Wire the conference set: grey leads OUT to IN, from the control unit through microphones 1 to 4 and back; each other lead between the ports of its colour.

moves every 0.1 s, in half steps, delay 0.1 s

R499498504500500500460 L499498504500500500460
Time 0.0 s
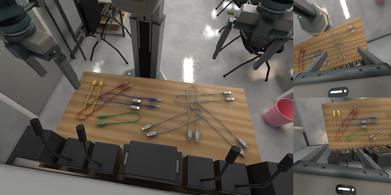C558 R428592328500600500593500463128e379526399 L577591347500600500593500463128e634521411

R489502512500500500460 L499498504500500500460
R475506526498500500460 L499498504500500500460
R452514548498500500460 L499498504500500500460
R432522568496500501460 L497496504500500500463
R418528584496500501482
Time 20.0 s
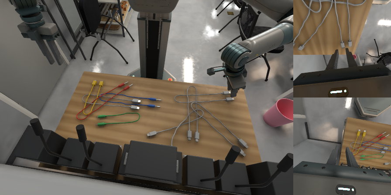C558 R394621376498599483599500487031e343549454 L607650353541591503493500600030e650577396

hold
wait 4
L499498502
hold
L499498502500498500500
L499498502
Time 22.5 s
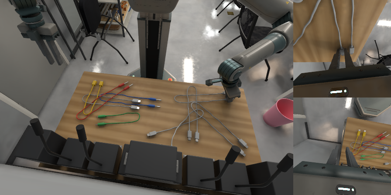C558 R394621375498599483599500487031e343549454 L611667354543590504491500600017e650584398

hold
hold
L502476501
L501452498
L493422497
L476406500e495468482
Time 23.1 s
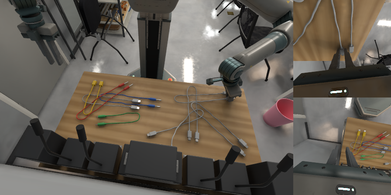C558 R394621375498599483599500487031e343549454 L611660354543590504492500600017e651581398

L441414503e475476459
L407434509500502500500
L381458512500510500500e434502425
L372466513500518500500e421486414
L372470513500528500500e416454407
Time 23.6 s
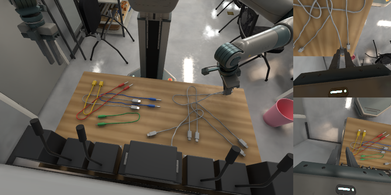C558 R394621375498599483599500487031e343549454 L595647355543591502495501600017e641578387

L373470515500534500500e408434405
L375470516502538501500e399432410
L373470515502542501500e392432416
L373474511502546501500e383452425
L371476506500550500500e378454431
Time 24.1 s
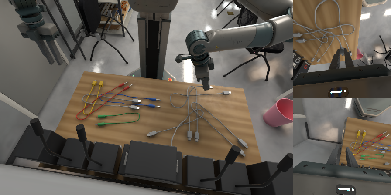C558 R394621375498599483599500487031e343549454 L567641357542590490521500598017e620565368

L371484492500552500500e378456440
L372490477500554500500e380466450
L373498464500556500500e388478460
L371502459500560500500e397494469
L371502455499560502500e403492476
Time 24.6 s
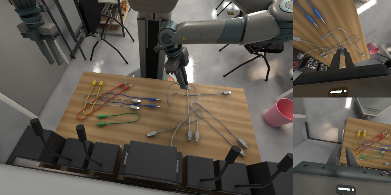C558 R393621375498599483599500487031e343549454 L539639353536590475558500582017e594558357

L371502455499562502500e414494481
L373504455499560502500e416492487
L373504455499560502500e423494490
L373504451499560502500e428496493
L379506443499558502500e440512496
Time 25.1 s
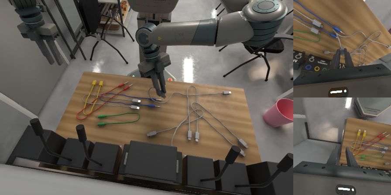C558 R394621375498599483599500487031e343548454 L511640343522590462587499548017e575556354

L402510423497556501500
L427512401497552501500
L453514385499550502500
L466514375498546504500e511510501
L472516372498540504500e506512501
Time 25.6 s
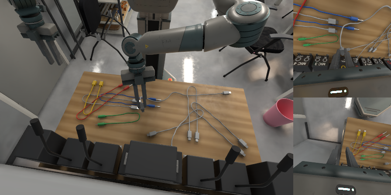C558 R394621375498599483599500487031e343548454 L491643322504590457600499507017e571559353

L473520374496536503500e491516500
L478542388497528501500e479532501
L485562406497522501500
L494570433
L499558455
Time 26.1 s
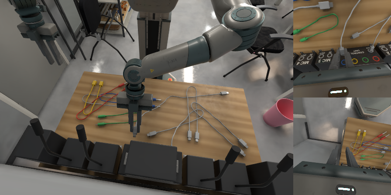C558 R393621375498599483599500487031e343548454 L486653299494590456599499486017e567565354

L505536476499500502500
L504516491
hold
hold
hold
